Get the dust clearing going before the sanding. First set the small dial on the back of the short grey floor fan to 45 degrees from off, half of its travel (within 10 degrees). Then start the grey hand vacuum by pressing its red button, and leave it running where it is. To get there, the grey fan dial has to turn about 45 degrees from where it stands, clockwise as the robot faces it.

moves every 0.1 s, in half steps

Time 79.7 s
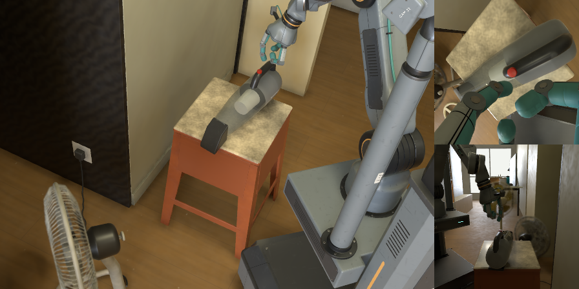C546 R559758600466594506593534484009t500500647i516510608m484509608e604654536

R546422491
R543438491
R536456493
R527468495
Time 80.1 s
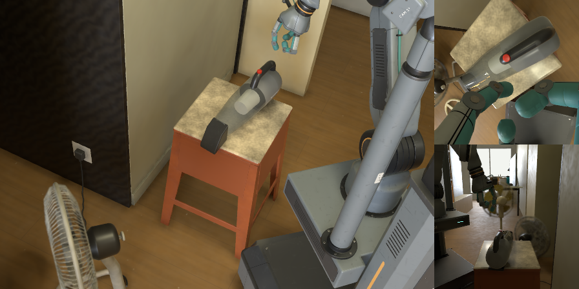C546 R566747599466594506593534484010t500500646i516510608m484509608e609649530

hold
R508490500
hold
hold
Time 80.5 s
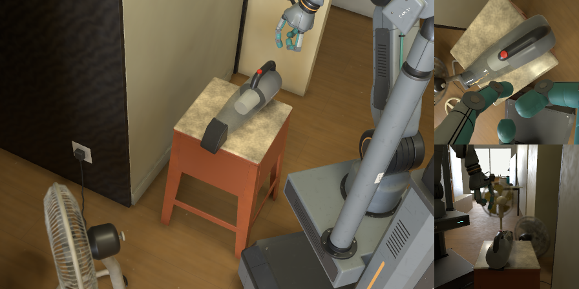C546 R568745598467594506593534484010t500500646i516510608m484509608e610648529

hold
hold
hold
hold
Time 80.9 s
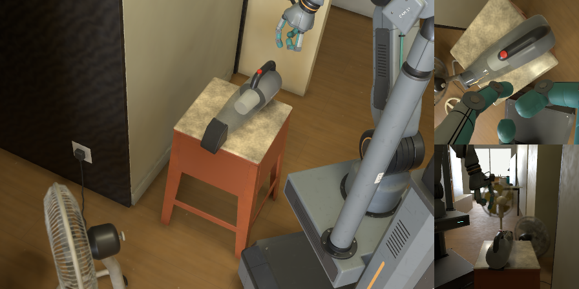C546 R568745598467594506593534484010t500500646i516510608m484509608e610648529

hold
hold
hold
hold
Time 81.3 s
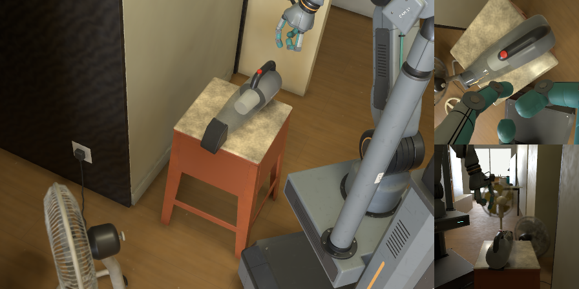C546 R568745598467594506593534484010t500500646i516510608m484509608e610648529

hold
hold
hold
hold
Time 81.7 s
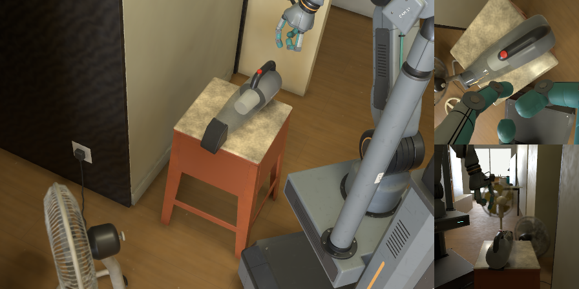C546 R568745598467594506593534484010t500500646i516510608m484509608e610648529

hold
hold
hold
hold
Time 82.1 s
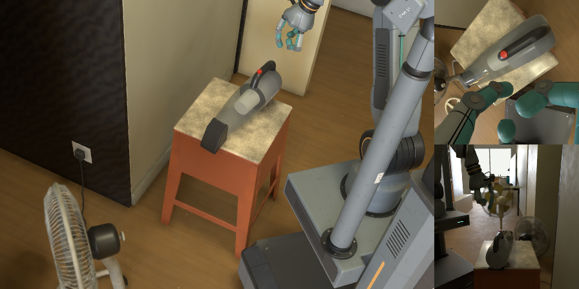C546 R568745598467594506593534484010t500500646i516510608m484509608e610648529

hold
hold
hold
hold
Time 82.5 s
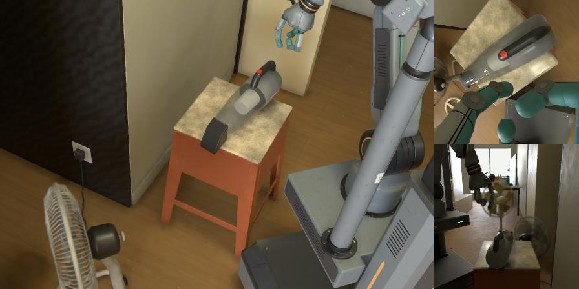C546 R568745598467594506593534484010t500500646i516510608m484509608e610648529

hold
hold
hold
hold
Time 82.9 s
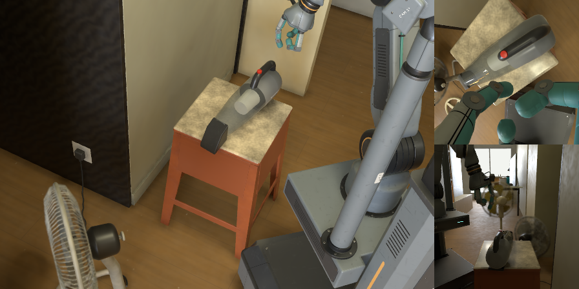C546 R568745598467594506593534484010t500500646i516510608m484509608e610648529

done
